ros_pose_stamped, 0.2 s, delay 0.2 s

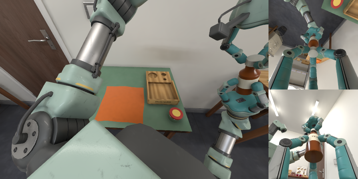R 431 -82 343, -25 43 87, 73 67 -12, 29, tips 0 -22 146, 20 11 145, -20 11 145. L 416 -51 408, 23 -45 -86, 17 89 -42, 19, tips 0 18 145, 16 -9 145, -14 -9 145. Base. Head 37 47. Camera 89 48 521, 54 41 -73, 60 -80 0
right_pose: {position: {x: 0.4310, y: -0.0816, z: 0.3425}, orientation: {x: -0.154, y: -0.204, z: -0.375, w: 0.891}}
right_gripper: {position: 0.0289}
right_thumb: {thumb_x: 0.0000, thumb_y: -0.0215, thumb_z: 0.1461}
right_index: {index_x: 0.0199, index_y: 0.0108, index_z: 0.1451}
right_middle: {middle_x: -0.0203, middle_y: 0.0113, middle_z: 0.1451}
left_pose: {position: {x: 0.4159, y: -0.0512, z: 0.4083}, orientation: {x: 0.057, y: 0.964, z: -0.224, w: 0.134}}
left_gripper: {position: 0.0194}
left_thumb: {thumb_x: 0.0000, thumb_y: 0.0181, thumb_z: 0.1446}
left_index: {index_x: 0.0158, index_y: -0.0091, index_z: 0.1454}
left_middle: {middle_x: -0.0143, middle_y: -0.0086, middle_z: 0.1454}
base: {forward: 0.0000, left: 0.0000, turn_left: 0.000}
head: {pan: 0.649, tilt: 0.821}

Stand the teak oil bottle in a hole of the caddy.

right_pose: {position: {x: 0.4290, y: -0.0785, z: 0.3471}, orientation: {x: -0.153, y: -0.206, z: -0.374, w: 0.891}}
right_gripper: {position: 0.0144}
right_thumb: {thumb_x: 0.0000, thumb_y: 0.0004, thumb_z: 0.1351}
right_index: {index_x: -0.0060, index_y: -0.0049, index_z: 0.1284}
right_middle: {middle_x: 0.0056, middle_y: -0.0046, middle_z: 0.1293}
left_pose: {position: {x: 0.4154, y: -0.0546, z: 0.4087}, orientation: {x: 0.057, y: 0.964, z: -0.224, w: 0.134}}
left_gripper: {position: 0.0047}
left_thumb: {thumb_x: 0.0000, thumb_y: -0.0026, thumb_z: 0.1333}
left_index: {index_x: -0.0095, index_y: 0.0087, index_z: 0.1274}
left_middle: {middle_x: 0.0101, middle_y: 0.0060, middle_z: 0.1284}
base: {forward: 0.0000, left: -0.0002, turn_left: 0.000}
